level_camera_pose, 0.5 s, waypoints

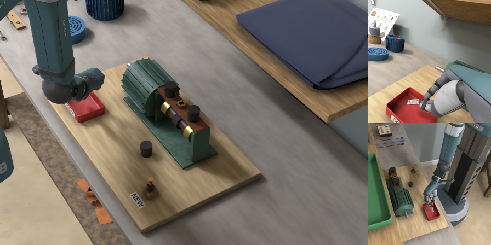R -225 1033 1229, -22 88 42, 71 -14 69, 0, tips 16 37 124, 16 56 125, 7 45 64. Camera 1979, 2 68 74, 100 -3 0
R444758557478588542571486569000t500500500i500500500m500500500

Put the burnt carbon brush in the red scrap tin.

R444765557478588542571485568000t500508498i501492498
